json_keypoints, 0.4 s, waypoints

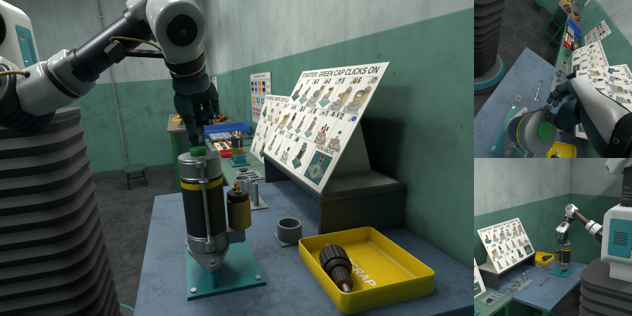R 489 -408 253, 7 -4 -100, 17 99 -3, 16, tips 15 31 124, 24 62 126, 6 62 125, -10 40 66, -22 39 59. Base. Camera 461 -972 361, 18 95 -25, 98 -20 -7
{"arm": {"points": [480.9, -403.5, 373.0, 485.9, -425.8, 253.8, 491.8, -390.3, 252.8], "thumb": [14.8, 31.3, 124.3], "index": [23.7, 62.2, 125.6], "middle": [6.0, 62.4, 125.1], "ring": [-10.1, 39.7, 65.8], "little": [-21.6, 39.5, 59.4]}, "base": [0.0, 0.0, 0.000]}

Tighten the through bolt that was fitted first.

{"arm": {"points": [480.7, -402.6, 370.7, 486.3, -425.8, 251.7, 489.2, -390.1, 250.3], "thumb": [14.8, 30.9, 124.3], "index": [24.1, 62.7, 125.5], "middle": [6.0, 63.2, 124.3], "ring": [-10.1, 40.0, 65.4], "little": [-21.5, 38.8, 59.3]}}
